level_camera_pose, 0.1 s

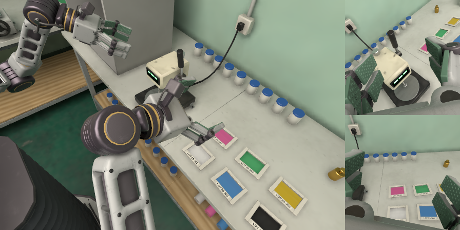R 88 351 301, 75 36 56, 48 29 -83, 112. L -132 371 579, 89 44 10, 10 2 -100, 79. Camera 778, 4 79 61, 100 -5 0
R522588325575536556548529417112 L467593395589544510510502400079

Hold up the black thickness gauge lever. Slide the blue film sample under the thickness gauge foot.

R530597327581542542532529410112 L472594396586549512511504401075
